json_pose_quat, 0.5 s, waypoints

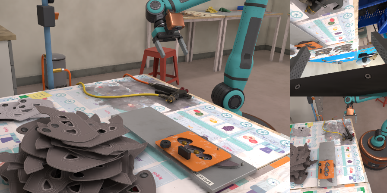R 466 -128 180, 29 66 -70, -91 40 0, 110. Base. Camera 1594 471 464, -78 -51 -36, -56 83 4
{"arm": {"position": [0.466, -0.128, 0.180], "rotation": [0.325, -0.502, 0.772, 0.214], "gripper": 0.110}, "base": [0.000, 0.000, 0.000]}

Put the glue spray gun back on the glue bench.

{"arm": {"position": [0.464, -0.128, 0.189], "rotation": [0.342, -0.488, 0.773, 0.218]}}
